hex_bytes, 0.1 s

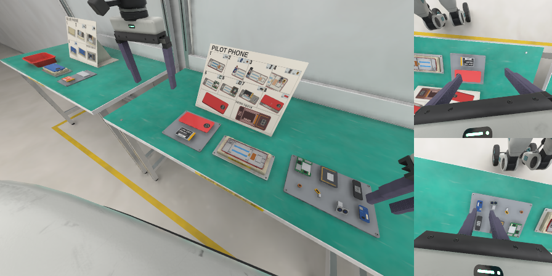R 445 368 103, 0 100 0, -88 0 48, 37. L -178 228 454, 0 100 0, -95 0 31, 128. Base. Camera 464, 0 76 65, 100 0 0

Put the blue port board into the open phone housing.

8007D28727FB80482AB54800800800800800800000800800800
